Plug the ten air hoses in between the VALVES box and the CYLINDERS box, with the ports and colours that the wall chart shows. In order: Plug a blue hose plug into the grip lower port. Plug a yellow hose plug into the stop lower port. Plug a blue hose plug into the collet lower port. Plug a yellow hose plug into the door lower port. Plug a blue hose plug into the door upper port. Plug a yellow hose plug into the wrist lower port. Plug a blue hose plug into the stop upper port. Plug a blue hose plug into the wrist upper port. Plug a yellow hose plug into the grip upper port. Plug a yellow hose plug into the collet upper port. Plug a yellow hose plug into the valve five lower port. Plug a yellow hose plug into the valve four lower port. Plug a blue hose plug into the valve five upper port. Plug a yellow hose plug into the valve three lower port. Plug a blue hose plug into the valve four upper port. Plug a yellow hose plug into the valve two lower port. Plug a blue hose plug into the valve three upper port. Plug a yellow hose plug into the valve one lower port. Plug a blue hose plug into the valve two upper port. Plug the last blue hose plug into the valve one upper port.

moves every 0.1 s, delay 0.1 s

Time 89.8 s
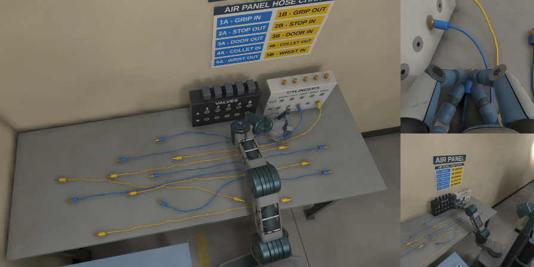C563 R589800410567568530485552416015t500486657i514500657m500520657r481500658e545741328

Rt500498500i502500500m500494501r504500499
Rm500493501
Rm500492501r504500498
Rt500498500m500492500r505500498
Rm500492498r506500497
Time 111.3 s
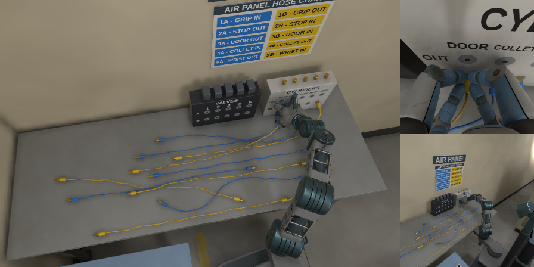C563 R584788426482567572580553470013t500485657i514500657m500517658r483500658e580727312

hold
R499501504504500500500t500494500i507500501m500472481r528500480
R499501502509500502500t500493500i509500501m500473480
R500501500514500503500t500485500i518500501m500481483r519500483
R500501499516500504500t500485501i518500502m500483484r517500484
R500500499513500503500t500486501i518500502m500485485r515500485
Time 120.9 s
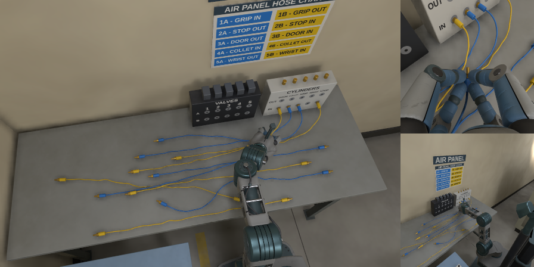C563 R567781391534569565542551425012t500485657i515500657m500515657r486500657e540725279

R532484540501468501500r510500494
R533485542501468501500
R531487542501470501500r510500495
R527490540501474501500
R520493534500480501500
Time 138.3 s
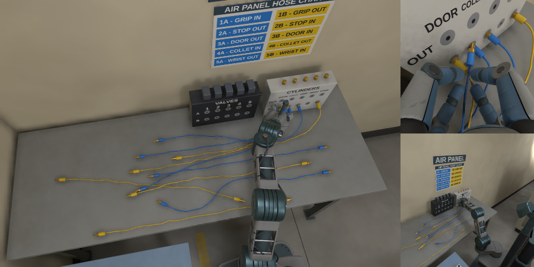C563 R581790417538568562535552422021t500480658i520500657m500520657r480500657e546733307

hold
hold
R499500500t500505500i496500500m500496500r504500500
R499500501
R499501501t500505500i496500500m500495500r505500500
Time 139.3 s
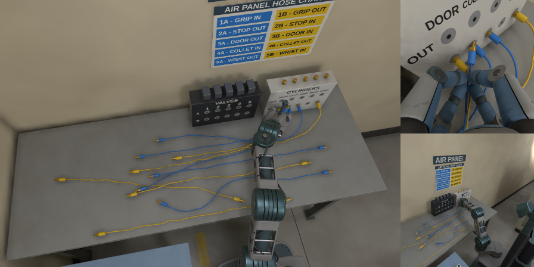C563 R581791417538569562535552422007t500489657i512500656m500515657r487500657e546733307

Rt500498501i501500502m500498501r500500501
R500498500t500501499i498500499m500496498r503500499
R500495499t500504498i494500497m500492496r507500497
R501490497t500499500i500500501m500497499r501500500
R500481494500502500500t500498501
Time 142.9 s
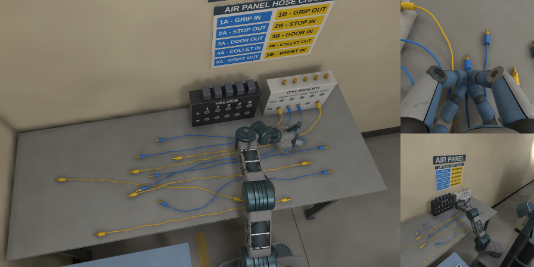C563 R595797391570568520472552419007t500487657i513500658m500513657r487500657e539741316

R493508498499500500500
R496505499t500493500i507500499m500500496r493500500
R499502500t500488500i512500499m500507497r485500500
Rm500509497r483500500
Ri508500500m500510499r486500499
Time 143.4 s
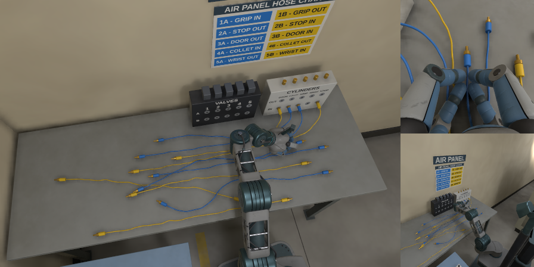C563 R592800390570569519472552419018t500479657i520500657m500516655r480500657e537742316

R500500500m500508502r489500500
R500500500500500500500t500499500r490500501
Rr491500502
Rm500501502r493500503
Rr494500504
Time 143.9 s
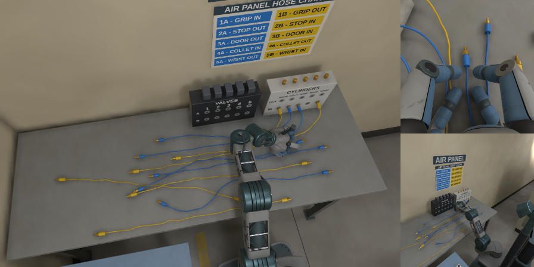C563 R592800390570568519472552419031t500475657i526500657m500525656r473500655e538741316

Rm500502501
R500501501m500502501r495500504
R500500501
R501498500
R501490500r495500503
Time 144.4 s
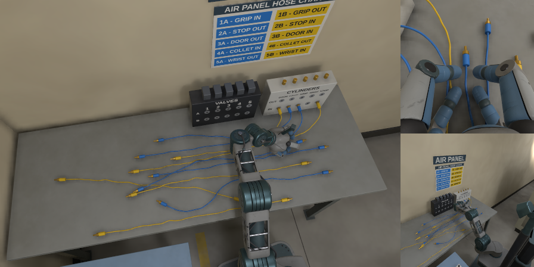C563 R592799390570568519472552419032t500474657i526500657m500526658r473500657e538741316

R503483501
R513478503500501500500m500500499r503500499
R524478505r505500498
R530484506500501500500r506500498
R527491505500501500500
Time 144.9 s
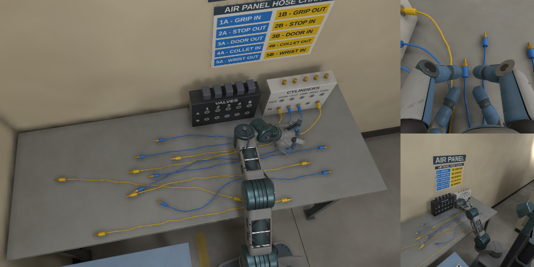C563 R599790392570569519471552420032t500474657i526500657m500526657r472500658e543739318

R516496504
hold
hold
hold
R500501500
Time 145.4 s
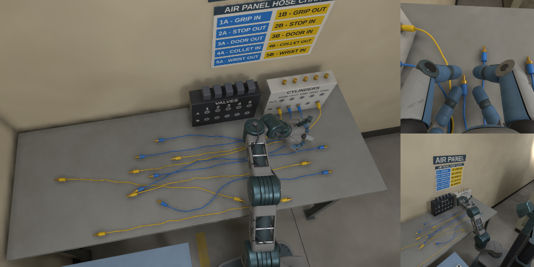C563 R604788393570569518470552420032t500474657i526500657m500526657r474500658e545740320

R500509503500498499500
R501518506500497499500
R501522505
R500520502500499500500
R500516500
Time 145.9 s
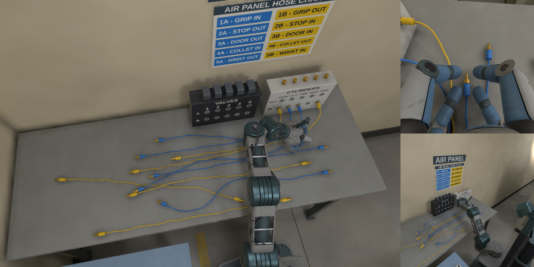C563 R605796395571568520473552419032t500474657i526500657m500526657r474500658e544741320

R500511500t500505500i495500500m500496501r506500500
R500507500
R500504500t500505500i495500500m500496500r506500500
R500503500t500505500i495500500m500495500r506500500
R500504500t500505500i495500500m500501500r501500499
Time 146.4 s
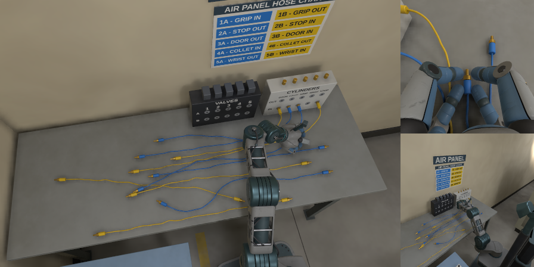C563 R605800395571568520473552419023t500480657i521500657m500521657r480500658e544742320

Rt500505500i495500500m500501500
Rt500505500i495500500r499500499
Rt500505500i495500500
Rt500505500i495500500
Rt500505500i495500500m500502501
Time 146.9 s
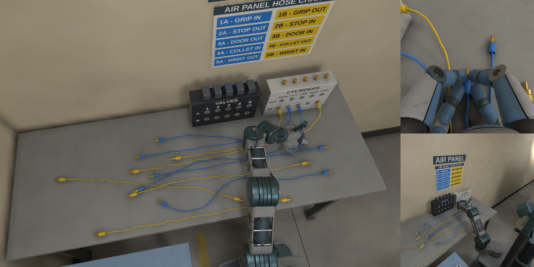C563 R605800395571568520473552419014t500487658i514500658m500520656r480500657e544742320

Rt500497500i502500500m500495501r505500501
Rt500495500m500494501
Rm500493501r506500500
Rt500498500m500493500r506500499
Rm500492499r507500498
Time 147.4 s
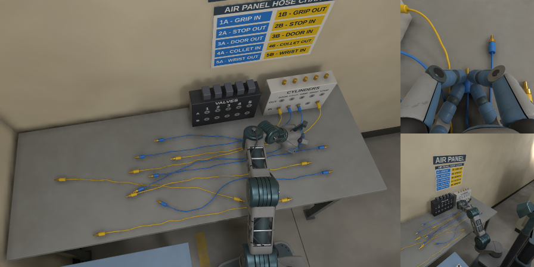C563 R604800395571568520473552419015t500484658i515500658m500519659r481500659e544742320

Rm500492498
Rm500492497r508500497
R502504501m500491497
Rm500491496r509500496
Rm500490496
Rm500490495r510500495
Rm500489495r511500495
Rm500489494r511500494
Rm500488494
Rr512500494
Rm500487494r512500494
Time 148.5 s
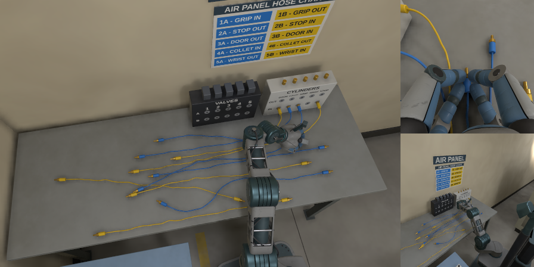C563 R604800395571568520473552419015t500484658i515500658m500518659r482500659e544742320

R501501500m500487493r513500493
R501498500
R501494500m500486493r514500493
R501490500m500485493
R500488501500497500500m500485493r515500493
R498487501500493500500m500485492r515500492
R495484503500487500500m500484492r516500492e499489478
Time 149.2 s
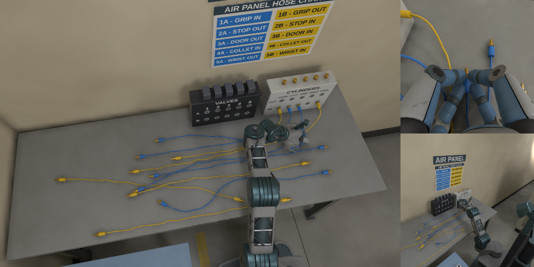C563 R605796395570568522476552418015t500484658i515500658m500518658r482500658e545739317

R492480505500480500500e500485469
R489478508500474500500m500483492r517500492
R487478510500470500500m500483491
R486479513500469501500m500482491r518500491
R486480514500468501500
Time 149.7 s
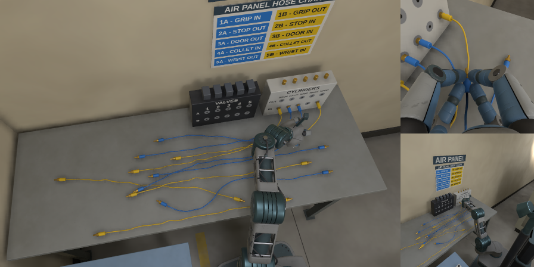C563 R599786400555568549512551415015t500484658i515500658m500518658r482500658e547731300

R487482515500467501500m500481490r519500491
R487484516501467501500r519500490
R487485518501467501500
R486485520500467501500m500480490r520500490
R488487521500469501500m500480489
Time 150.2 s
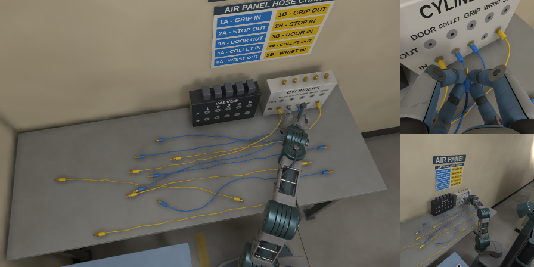C563 R590777409518568571557551436014t500484658i515500658m500518658r482500658e555727296

R490491522500473501500m500479489r520500489
R493495520500479501500r520500489
R496498516500484500500r521500489
R498500510501490500500m500478488r521500488
R499501505
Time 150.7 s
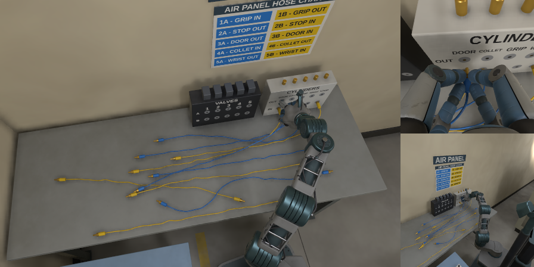C563 R585773419491569572577551462014t500484658i515500658m500518658r483500658e567730307

R500500502500499501500m500477488r522500488
R500500500m500477487
Rm500476487r522500488
Rr522500487
Rr523500487
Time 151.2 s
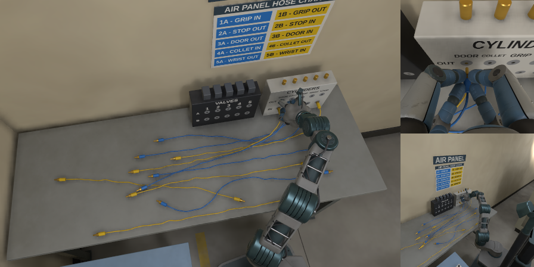C563 R585773420489568572578551464014t500484658i515500658m500518658r483500658e568730308

Rm500475486
hold
Rr523500486
Rr524500486
R500500501m500474485
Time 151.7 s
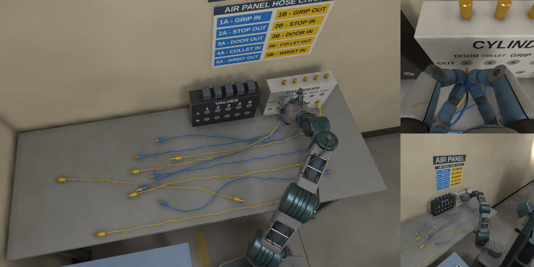C563 R585773420488568572578551464014t500484658i515500658m500518658r483500658e568730308

R499501504
R498501506500501501500r524500486
R498501506m500473484r525500485
R499499506501500500500
R499499506
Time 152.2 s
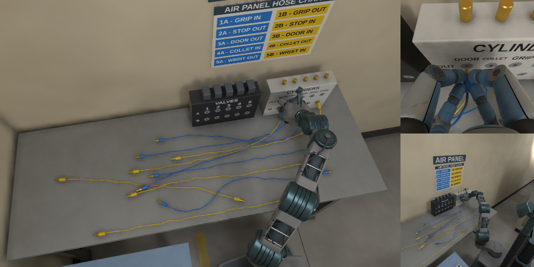C563 R585774422488568572577552463014t500484658i515500658m500517658r483500658e568731310

R499499505m500472484
Rm500472483r526500484
R499500502
Rm500471483
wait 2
R499500503m500471482r527500483
R499500505m500470482
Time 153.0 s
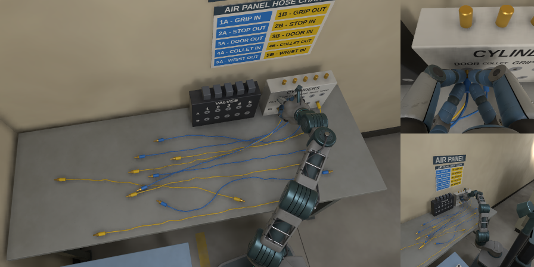C563 R584773423489568572577552463014t500484658i515500658m500517658r483500658e569731310

R498500506
R498500506r528500483
R498500505501500500500m500470481
R499501506m500469481r528500482
hold
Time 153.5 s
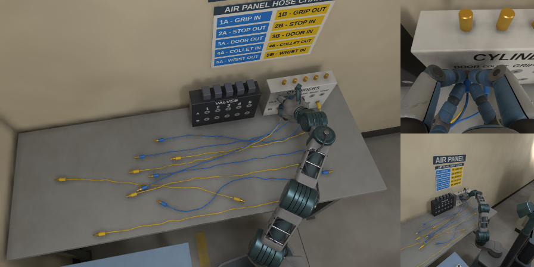C563 R584773424489568572577552463014t500484658i515500658m500517658r483500658e569732312

R498501506502500500500
Rm500469480r529500482
R498500506
R498501506m500468480
Rr529500482
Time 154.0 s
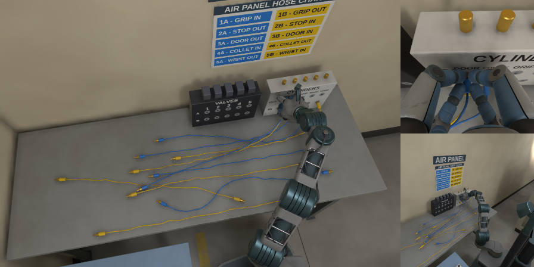C563 R584773425489568573577552463013t500485658i515500658m500517658r483500658e569732312

R498501506m500468479r530500481
hold
hold
R498501505503500501500t500497500i502500500
R499501503507500501500t500493500i506500500m500472480r526500481
R499500501512500502500t500490500i509500500m500474480r524500482
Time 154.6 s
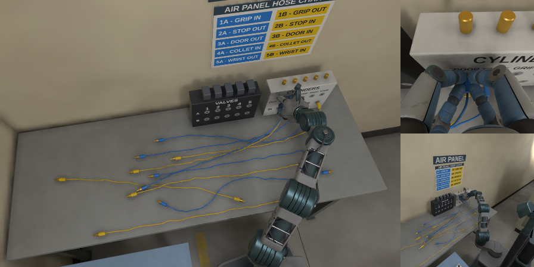C563 R584773426488566574577553465012t500485657i515500657m500517658r483500658e568731311

R499501500515499502500t500484501i516500500m500482483r517500484
R499500499516499502500t500483501i517500500m500484484r515500485
R499500499510500502500t500484502i516500501m500488487r513500487
R499499499504500501500t500486503i514500502m500489490r511500490
Ri510500502m500495497r504500498
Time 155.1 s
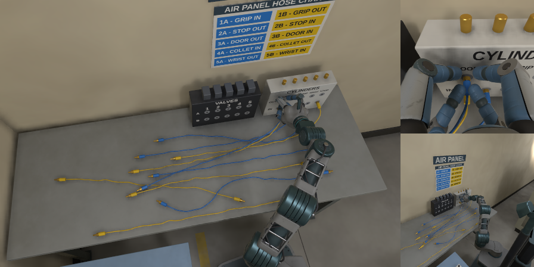C563 R584773425486548586575562477020t500473655i528500655m500512649r486500650e567730305

Rt500500501i497500500m500509507r493500506
Rt500505500i489500498m500508507r494500506
Rt500507499i487500497m500504504r497500504
Rr500500501
Rt500503499i494500498
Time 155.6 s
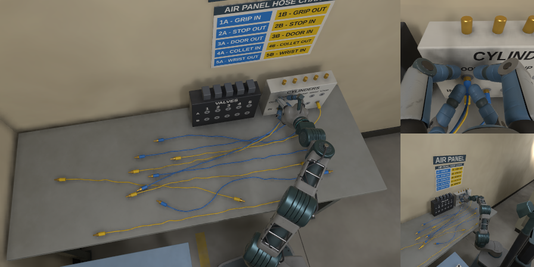C563 R584773425486548587575562478022t500475655i523500654m500516653r484500653e567731305

Rt500497503i506500504m500514505r487500505
Rm500516505r484500505
Rt500496502m500517505r483500505
Rm500507502r494500501
Rt500496501m500499500r501500500
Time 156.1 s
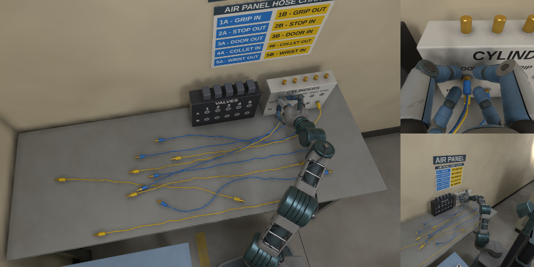C563 R584773425486548587575562477037t500475657i526500657m500531658r469500658e567730305

R499498499t500496502i502500501
R500494495t500496502
R502486489498500499500t500496502m500498500r502500500
R504476481493500499500t500499500
R506473474491505499500t500501499m500499500
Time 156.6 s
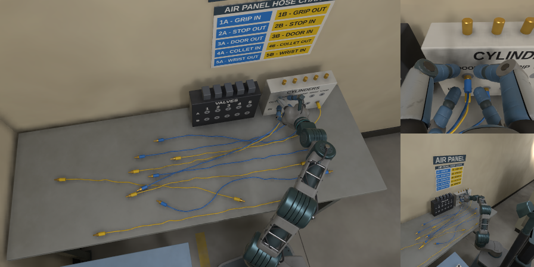C563 R584769421486550585575561476038t500471659i527500658m500528658r472500658e566728302

R508481470493514499500t500502499
R509492466496522500500
R511501463497528500500
R513508463496531500500
R513512465496531500500
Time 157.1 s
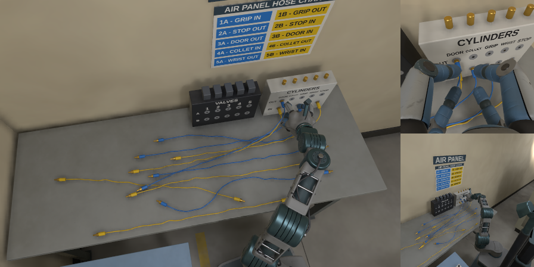C563 R590763404514558580562558447036t500473658i527500658m500528658r473500658e551724285

R513514467496531501500t500502500i496500499m500496499r504500499
R512515468496532501500t500507498i489500496m500489496r511500496
R512516469497532501500t500503499i495500498m500495498r505500498
R512518469497532501500t500500501i501500501m500501501r498500501
R512520470497532502500t500497501i505500502r495500502e490510520
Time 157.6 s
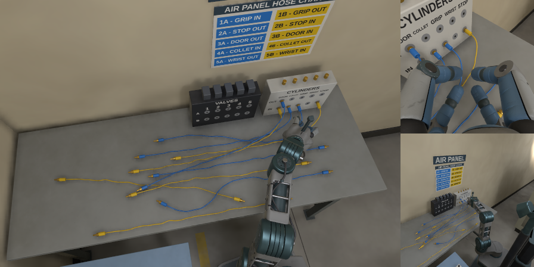C563 R598771387551563558522556420025t500477656i521500655m500521655r480500655e544724282

R512522471497531502500
R512525472497530502500
R511526476498527502500m500501500
R508525482498523501500
R505521488499517501500
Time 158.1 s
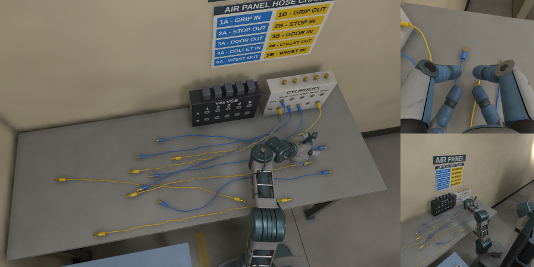C563 R604783372570568524476553419032t500474657i525500657m500525658r475500657e542730295

R503515495499511500500
R502507497
hold
hold
hold
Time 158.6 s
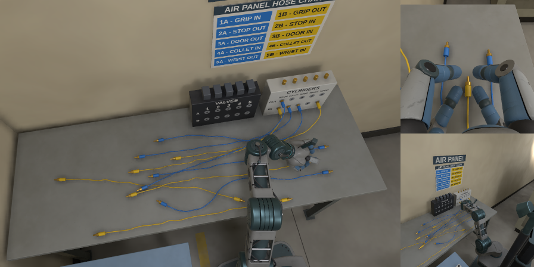C563 R606788369572568514466552422032t500474657i525500657m500526658r475500657e542732300

R500510500500501501500
R500519499500502501500
R500523499
R500520500
R500515500
